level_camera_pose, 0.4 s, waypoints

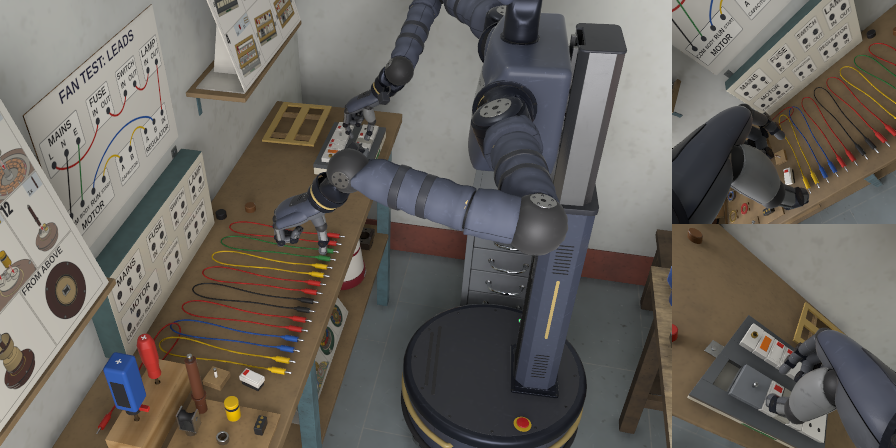R 27 1056 1703, -1 100 0, -97 -1 25, 16, tips 16 25 125, 15 69 126, 6 44 74, -10 40 66, -21 39 60. L -97 878 1037, 0 100 0, 95 0 -30, 46, tips 15 -4 125, 15 -86 126, 6 -43 75, -10 -40 66, -22 -39 60. Base. Camera 1947, -2 63 78, 100 3 0
R507764676499600500403499525016t500500500i500500500m500500500r500500500l500500500 L476720509500600500595500470046t500500500i500500500m500500500r500500500l500500500 B500500500

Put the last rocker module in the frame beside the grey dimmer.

R507759697499600500403499525012t499503499i500497499m500500501 L459724492500600500591500458037t500497499i500504500m501500500r501500500
